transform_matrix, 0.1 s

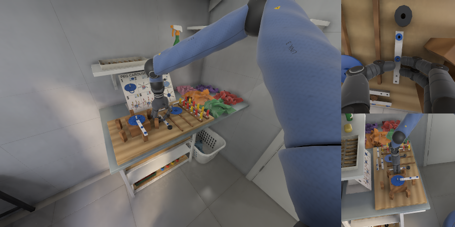R 764 -69 29, 3 -8 -100, -38 92 -9, 9, tips 0 -18 160, 15 14 160, -15 14 161. Base. Head -10 35. Camera 143 -18 515, 80 -14 -58, -17 -99 0
matrix: -0.925 -0.378 0.034 0.764 -0.380 0.921 -0.081 -0.069 0.000 -0.088 -0.996 0.029; gripper: 0.009; thumb: 0.000 -0.018 0.160; index: 0.015 0.014 0.160; middle: -0.015 0.014 0.161
base: 0.000 0.000 0.000
head: -0.171 0.610

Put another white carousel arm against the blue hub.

matrix: -0.925 -0.378 0.034 0.764 -0.380 0.922 -0.081 -0.069 0.000 -0.088 -0.996 0.030; gripper: 0.000; thumb: 0.000 -0.012 0.156; index: 0.015 0.013 0.159; middle: -0.015 0.011 0.158
head: -0.169 0.611
